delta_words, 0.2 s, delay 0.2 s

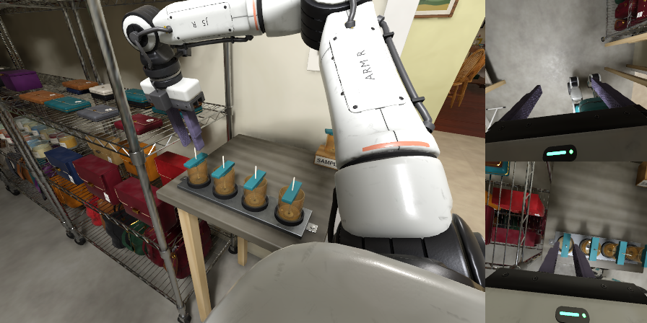R -129 247 503, 14 96 24, 87 0 -50, 34. L -378 58 -100, 0 100 0, 48 0 87, 128. Base. Head -61 31. Camera 387, 0 52 86, 100 0 0

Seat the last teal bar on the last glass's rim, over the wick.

R up 73 tipaway 0 open 40 L right 0 B500500500
